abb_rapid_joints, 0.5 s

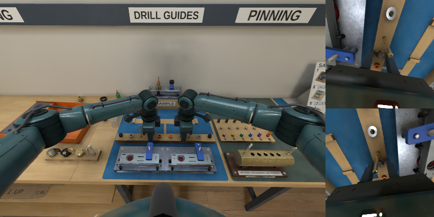R joints 72 23 -89 80 75 -81 -32, 503 -93 37, -1 0 -100, -100 1 1, 34. L joints 70 17 -86 77 72 -84 -31, 502 56 36, 0 0 -100, 100 -1 0, 34. Torso joints 460. Base. Head 0 41. Camera 113 0 546, 75 0 -66, 0 -100 0
T_ROB_R: MoveAbsJ [72.2,23.0,-89.1,79.6,75.1,-81.5,-32.0], vmax, fine, tool0;
T_ROB_R: g_MoveTo 34.3;
T_ROB_L: MoveAbsJ [69.9,17.3,-85.8,76.5,71.7,-83.7,-31.2], vmax, fine, tool0;
T_ROB_L: g_MoveTo 34.3;
Set_torso [460.0];
Set_base [0.0,0.0,0.0];
Set_head [0.1,41.4];

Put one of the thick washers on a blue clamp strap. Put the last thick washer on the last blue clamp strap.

T_ROB_R: MoveAbsJ [72.2,23.0,-89.1,79.6,75.0,-81.4,-32.0], vmax, fine, tool0;
T_ROB_R: g_MoveTo 12.3;
T_ROB_L: MoveAbsJ [70.0,17.4,-85.8,76.6,71.7,-83.7,-31.2], vmax, fine, tool0;
T_ROB_L: g_MoveTo 12.3;
Set_base [0.0,0.1,0.0];
Set_head [-0.1,41.2];
